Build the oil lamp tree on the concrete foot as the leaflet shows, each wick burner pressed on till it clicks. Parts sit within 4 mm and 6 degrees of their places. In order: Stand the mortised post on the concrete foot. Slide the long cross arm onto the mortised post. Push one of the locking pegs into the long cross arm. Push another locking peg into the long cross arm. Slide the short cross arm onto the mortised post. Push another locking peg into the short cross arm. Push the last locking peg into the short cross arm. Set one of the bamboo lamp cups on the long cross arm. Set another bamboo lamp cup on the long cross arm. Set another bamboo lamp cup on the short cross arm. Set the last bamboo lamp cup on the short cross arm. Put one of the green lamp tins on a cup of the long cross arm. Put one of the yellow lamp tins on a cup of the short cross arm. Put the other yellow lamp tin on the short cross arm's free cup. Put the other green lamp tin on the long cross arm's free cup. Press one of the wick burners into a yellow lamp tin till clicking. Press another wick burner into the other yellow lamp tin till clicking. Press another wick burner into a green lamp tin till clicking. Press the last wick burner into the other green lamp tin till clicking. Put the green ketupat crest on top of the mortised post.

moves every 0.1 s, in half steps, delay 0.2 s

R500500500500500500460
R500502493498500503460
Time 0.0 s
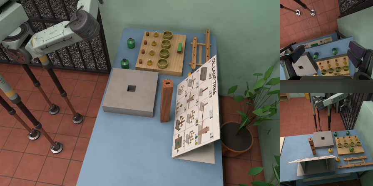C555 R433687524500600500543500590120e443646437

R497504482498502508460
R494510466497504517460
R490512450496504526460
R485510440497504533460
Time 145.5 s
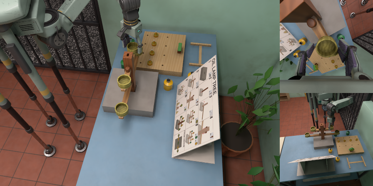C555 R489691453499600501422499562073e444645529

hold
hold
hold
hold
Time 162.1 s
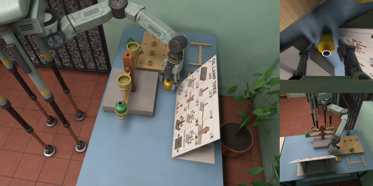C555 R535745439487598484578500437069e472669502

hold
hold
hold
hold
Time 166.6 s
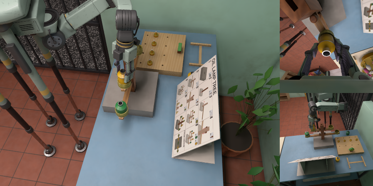C555 R481682401487598485578501437048e468647495

hold
hold
hold
hold
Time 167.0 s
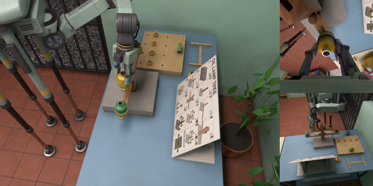C555 R481684401487598485578501438048e469649495

hold
hold
R500500500500500500513
hold
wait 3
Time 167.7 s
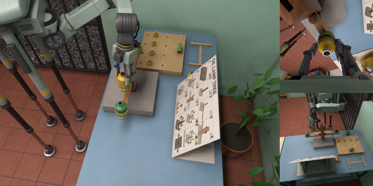C555 R481684401487598485578501438057e469649495

hold
hold
hold
hold
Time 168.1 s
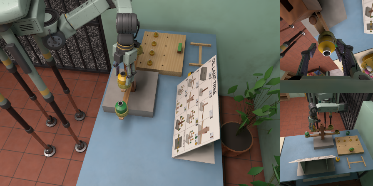C555 R481684401487598485578501438061e469649495

hold
hold
hold
hold
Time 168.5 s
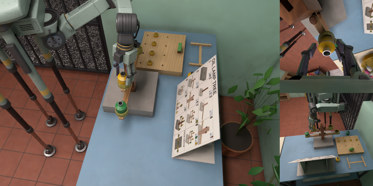C555 R481684401487598485578501438061e469649495

hold
hold
hold
hold
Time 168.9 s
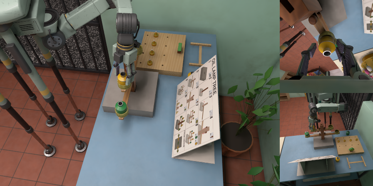C555 R481684401487598485578501438061e469649495

hold
hold
hold
hold
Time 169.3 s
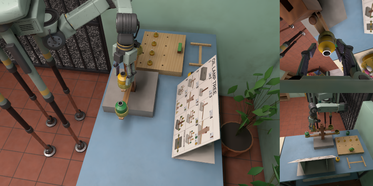C555 R481684401487598485578501438061e469649495

hold
hold
hold
hold
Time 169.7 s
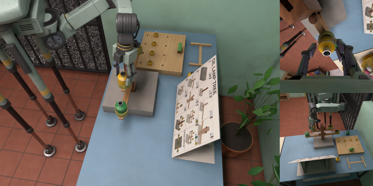C555 R481684401487598485578501438061e469649495

hold
hold
hold
hold
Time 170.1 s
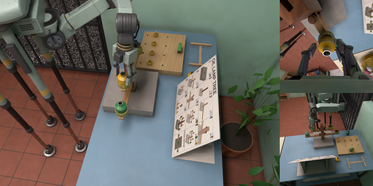C555 R481684401487598485578501438061e469649495

hold
hold
hold
R503486502
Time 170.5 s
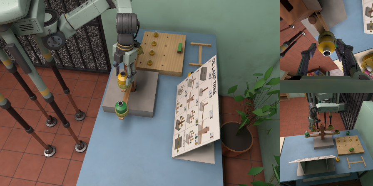C555 R481684401487598485578501438061e469649495

R504470505
R505456508500496500500
R511448513500492500508e491482499
R529448534500486500500
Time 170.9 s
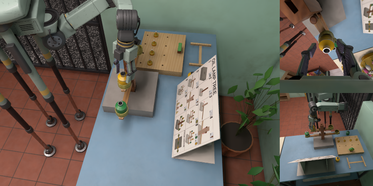C555 R481680402487598485578501438061e468647495

R546456555500480500500
R560470571500478500500
R570486579500476500500
R576506576500474500500
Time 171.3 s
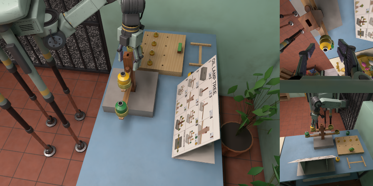C555 R489669411489598483585500448069e465643498

R578522568500474500500
R584534559500474500500e502524520
R588544552500474500500e507526511
R586552544501474498500e511528504
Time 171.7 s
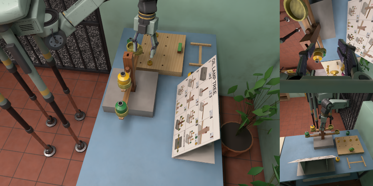C555 R506671427492598481594501465069e462645506

R584556539501474498500
R584560531501474498500
R585564530501474498500
R582564526501474498500
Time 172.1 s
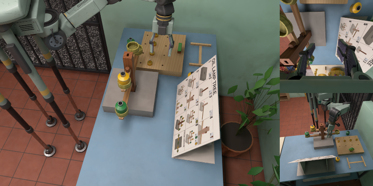C555 R524683437496598480599501485069e464651508

R582566526501474498500
R582568523499474497500
R581570520499474497500
R579570519501474498500
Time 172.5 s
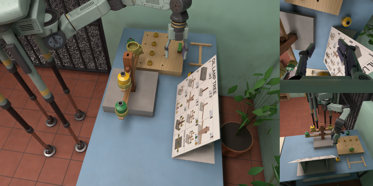C555 R543697443499598480600501504069e468657504

R578572518501474498500
R573578518499474497500
R567578517500476496500
R547568512502480497500
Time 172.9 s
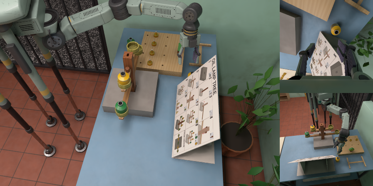C555 R560713448503598480597502524069e474665495

R526556504501486498500
R513540501
R505524499499498497500
R499510497
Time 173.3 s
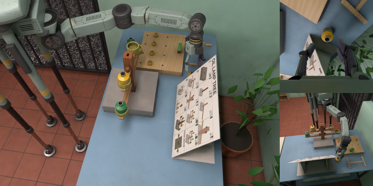C555 R568727451506598481593501536069e477673488

hold
R501500498
hold
hold
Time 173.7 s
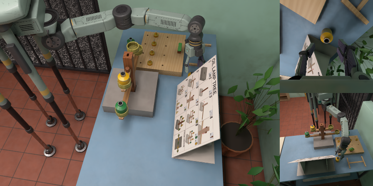C555 R568729451507598480593500537069e477675489

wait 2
R500512500
R501524498
R501540498
R501550498
